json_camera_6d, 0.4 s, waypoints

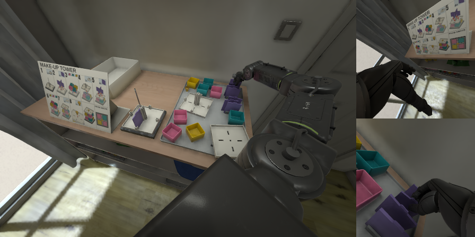R 378 -227 782, 2 54 84, 15 -84 53, 4, tips 13 31 105, 20 47 105, 5 49 105, -9 34 55, -18 33 50. L -486 96 286, 0 66 75, 61 59 -52, 81, tips 13 10 103, 18 -89 104, 3 -90 105, -11 -90 102, -24 -88 86. Base. Head -38 49. Camera 527, 0 -66 -76
{"right": {"position": [0.378, -0.227, 0.782], "rotation": [-0.989, -0.111, 0.096, 0.146, -0.836, 0.528], "gripper": 0.004, "thumb": [0.013, 0.031, 0.105], "index": [0.020, 0.047, 0.105], "middle": [0.005, 0.049, 0.105], "ring": [-0.009, 0.034, 0.055], "little": [-0.018, 0.033, 0.050]}, "left": {"position": [-0.486, 0.096, 0.286], "rotation": [0.789, -0.463, 0.404, 0.615, 0.594, -0.519], "gripper": 0.081, "thumb": [0.013, 0.010, 0.103], "index": [0.018, -0.089, 0.104], "middle": [0.003, -0.090, 0.105], "ring": [-0.011, -0.090, 0.102], "little": [-0.024, -0.088, 0.086]}, "base": [0.000, 0.000, 0.000], "head": [-0.662, 0.854]}

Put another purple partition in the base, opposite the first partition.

{"right": {"position": [0.379, -0.236, 0.771], "rotation": [-0.989, -0.111, 0.096, 0.146, -0.836, 0.528], "gripper": 0.000, "thumb": [0.014, 0.051, 0.096], "index": [0.018, 0.034, 0.101], "middle": [0.005, 0.038, 0.101], "ring": [-0.009, 0.034, 0.055], "little": [-0.018, 0.033, 0.049]}, "left": {"position": [-0.486, 0.096, 0.286], "rotation": [0.789, -0.464, 0.403, 0.615, 0.595, -0.518], "gripper": 0.081, "thumb": [0.013, 0.010, 0.103], "index": [0.018, -0.089, 0.104], "middle": [0.003, -0.090, 0.105], "ring": [-0.011, -0.090, 0.102], "little": [-0.024, -0.088, 0.086]}, "base": [0.000, 0.000, 0.000], "head": [-0.660, 0.853]}
